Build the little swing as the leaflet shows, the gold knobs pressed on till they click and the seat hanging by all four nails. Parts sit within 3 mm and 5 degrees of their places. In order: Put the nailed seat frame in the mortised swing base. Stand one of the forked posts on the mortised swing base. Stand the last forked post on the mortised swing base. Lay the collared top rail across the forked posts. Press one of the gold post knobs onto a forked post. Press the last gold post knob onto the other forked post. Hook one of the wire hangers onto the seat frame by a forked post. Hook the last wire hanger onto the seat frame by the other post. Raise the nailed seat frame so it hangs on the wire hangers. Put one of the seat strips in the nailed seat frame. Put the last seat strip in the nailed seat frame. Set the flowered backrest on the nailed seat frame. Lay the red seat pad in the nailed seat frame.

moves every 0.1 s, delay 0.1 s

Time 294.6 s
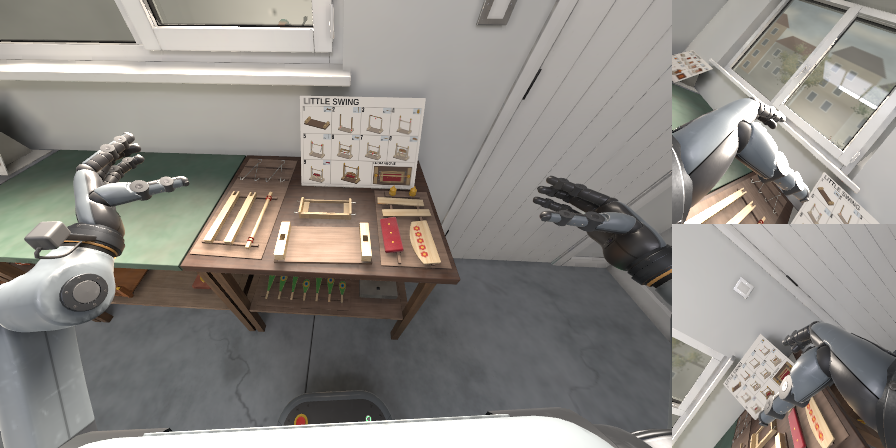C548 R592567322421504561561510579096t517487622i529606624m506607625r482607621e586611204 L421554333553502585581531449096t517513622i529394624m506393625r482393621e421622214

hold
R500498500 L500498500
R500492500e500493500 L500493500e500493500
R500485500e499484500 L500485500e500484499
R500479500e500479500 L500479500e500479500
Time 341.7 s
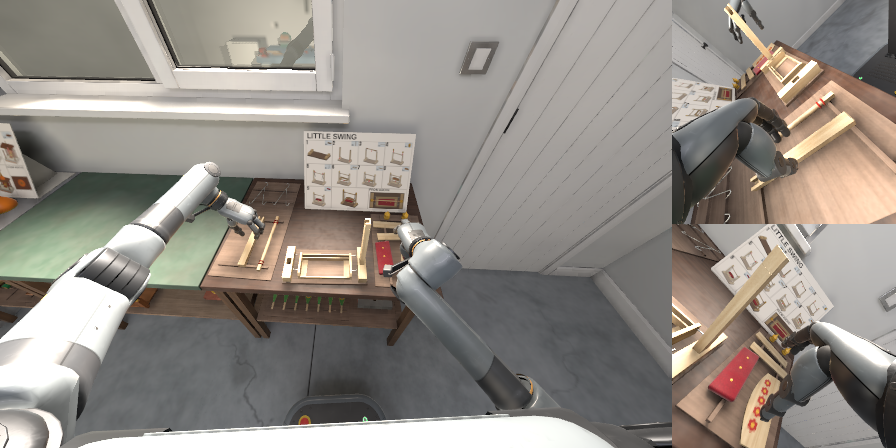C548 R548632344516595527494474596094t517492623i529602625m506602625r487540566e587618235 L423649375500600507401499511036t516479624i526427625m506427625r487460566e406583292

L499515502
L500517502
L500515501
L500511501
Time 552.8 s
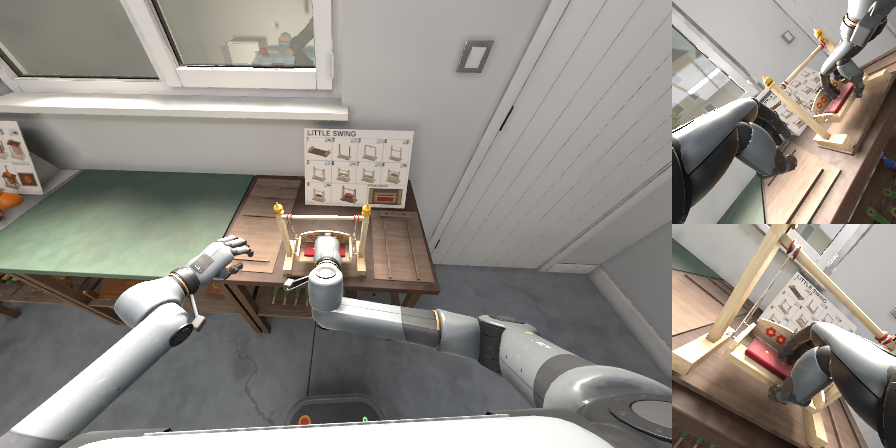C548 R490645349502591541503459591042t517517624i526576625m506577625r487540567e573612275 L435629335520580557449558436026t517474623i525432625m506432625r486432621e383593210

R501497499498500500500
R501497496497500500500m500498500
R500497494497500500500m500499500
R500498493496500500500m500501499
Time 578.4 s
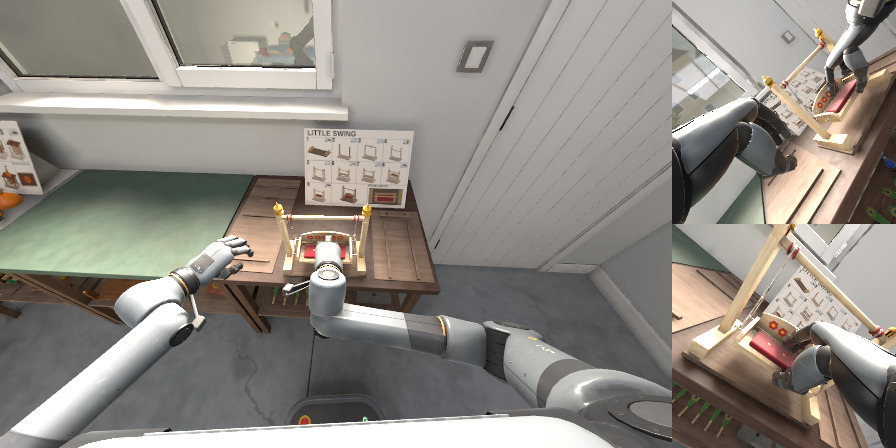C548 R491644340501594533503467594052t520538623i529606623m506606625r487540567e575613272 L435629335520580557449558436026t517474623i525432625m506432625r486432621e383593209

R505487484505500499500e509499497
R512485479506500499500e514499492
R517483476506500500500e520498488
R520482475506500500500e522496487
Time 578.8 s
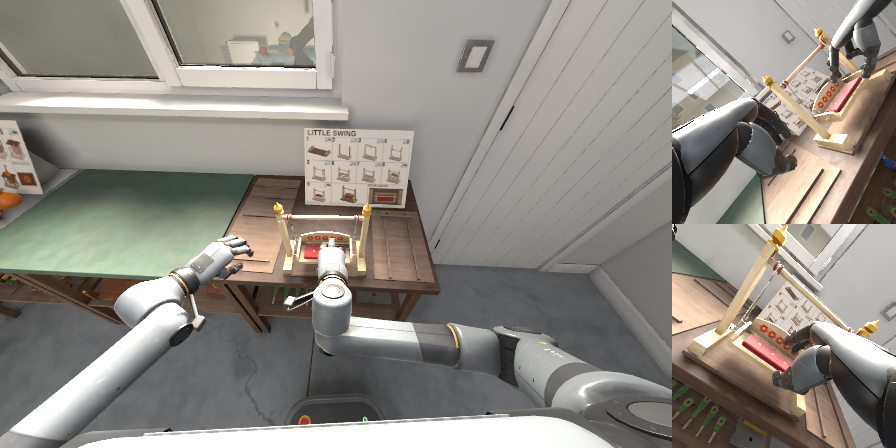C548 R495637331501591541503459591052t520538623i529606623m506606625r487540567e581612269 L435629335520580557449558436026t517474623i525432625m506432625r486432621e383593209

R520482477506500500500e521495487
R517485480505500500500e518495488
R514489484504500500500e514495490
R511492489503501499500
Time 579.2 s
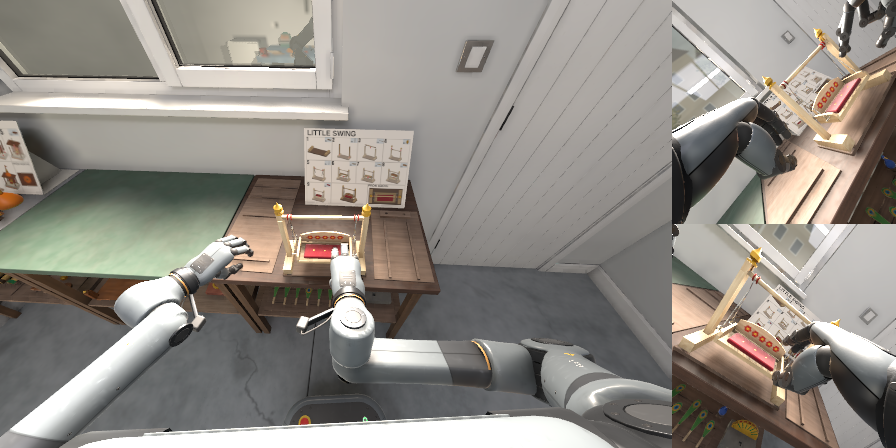C548 R502630323501587549503451587052t520538623i529606623m506606625r487540567e590610264 L435629335520580557449558436026t517474623i525432625m506432625r486432621e383593209

R508494492
R503496496501500500500
R501499499
hold
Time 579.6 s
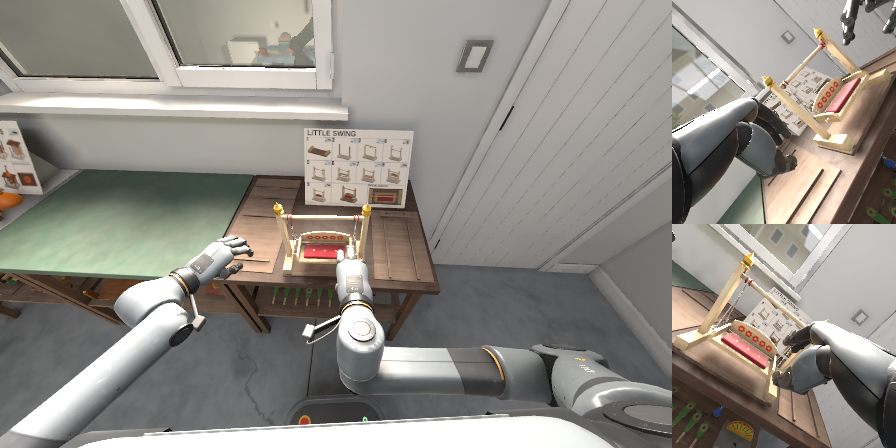C548 R505628320502586550503450586052t520538623i529606623m506606625r487540567e591610262 L435629335520580557449558436026t517474623i525432625m506432625r486432621e383593209

R500500500
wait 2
R519500501499495499500t497475502i499485502m500482500 L495498499t500504500i500497500m500496500r500496500
R539500503499490499500t497461501i499490502m500488500e553458487 L491497498t500509500i501491500m500490500r499491500
R547499503499488499500i499495500e560441483 L490497497t500514500i501486500m500486500r499487500
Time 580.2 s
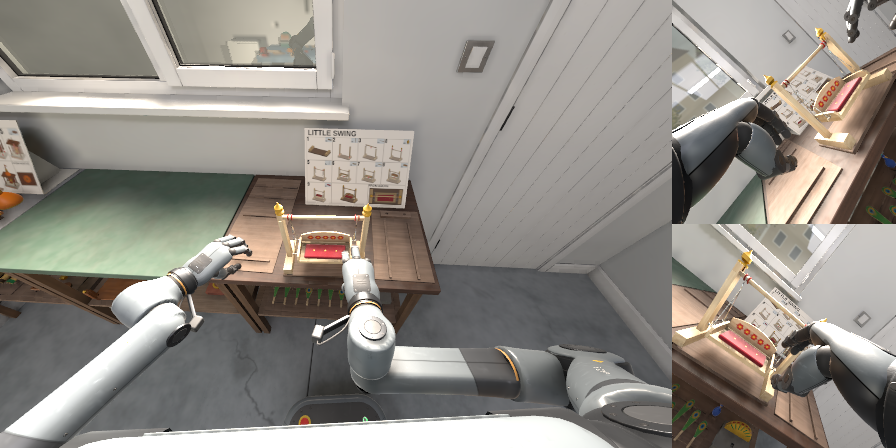C548 R513628321499587549496451587061t518517625i528595626m506594625r487540567e603601259 L433629335520580557449558436034t517478624i526428625m506428625r485428621e382590209

R547498502499488498500i500500499m500501499e554433480 L490497497t500513500i501487500m500487500r499487500
R546499502499488498500e545426477 L488497497t500509500
R543499503500488499500m500501500e532425477 L488498498
R537499502499490499500e519435481 L488498498
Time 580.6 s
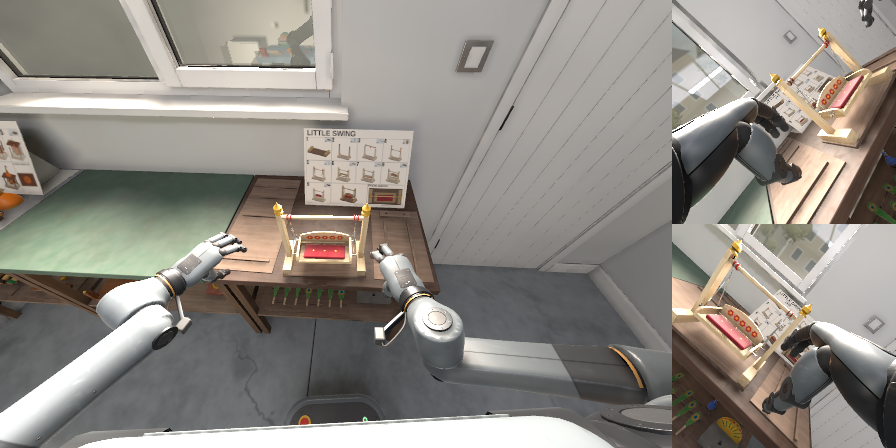C548 R532628322492587548479452585079t517499624i528595625m506595624r487540567e622570250 L428627334520580557449558436059t516491624i527415625m506415625r484415621e378583209

R530500502499492499500e509450487 L490498498
R521500502500495499500e504466493 L492498498
R515500501500496499500 L494498499
R508500500 L496499500
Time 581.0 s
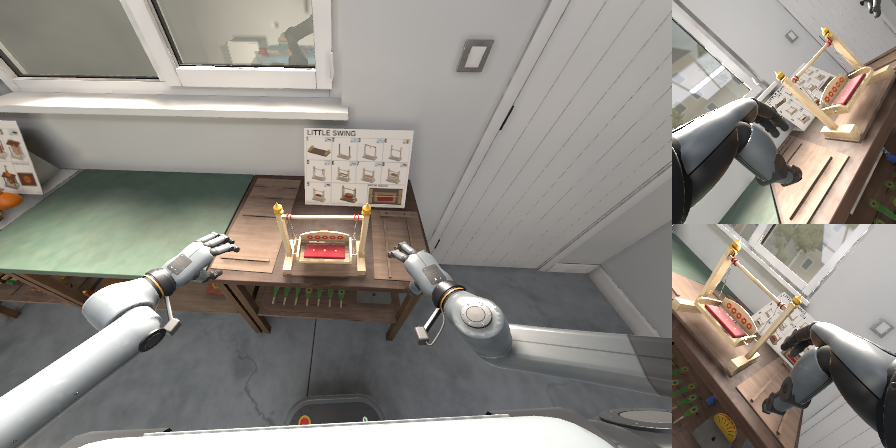C548 R542627322489588546470453583080t517499624i528595625m506595625r487540567e624553245 L424626333520580557449558436060t516491624i527415625m506415625r484415621e376578209

R504500500
hold
hold
hold
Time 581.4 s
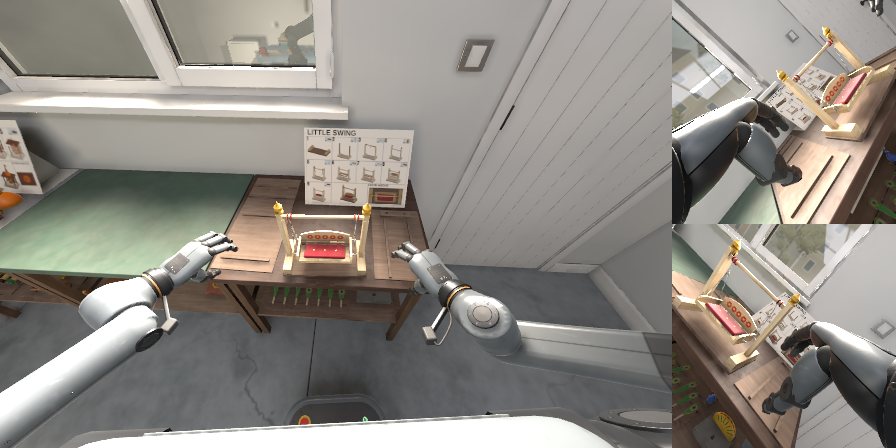C548 R543627322489588546470453583080t517499624i528595625m506595625r487540567e624551245 L424626333520580557449558436060t516491624i527415625m506415625r484415621e376577209

hold
hold
hold
hold
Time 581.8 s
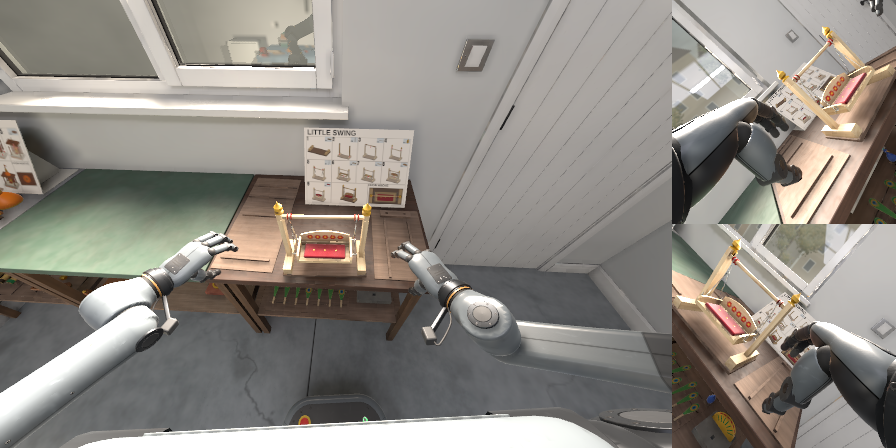C548 R543627322489588546470453583080t517499624i528595625m506595625r487540567e624551245 L424626333520580557449558436060t516491624i527415625m506415625r484415621e376577209

hold
hold
hold
hold
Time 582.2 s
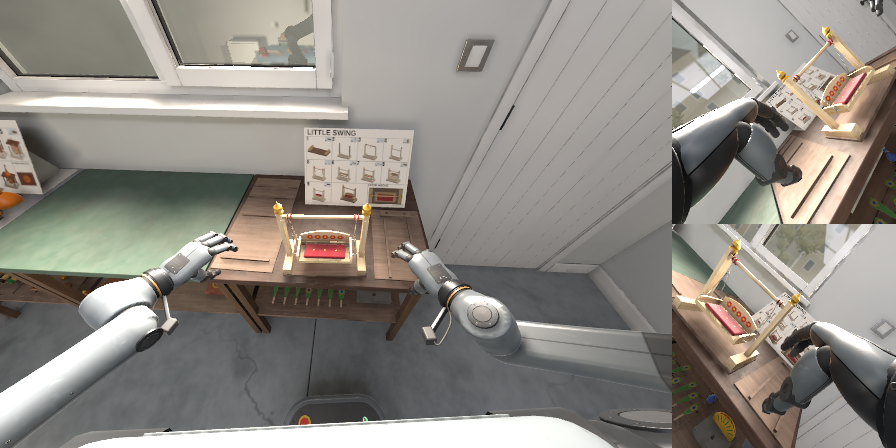C548 R543627322489588546470453583080t517499624i528595625m506595625r487540567e624551245 L424626333520580557449558436060t516491624i527415625m506415625r484415621e376577209

done
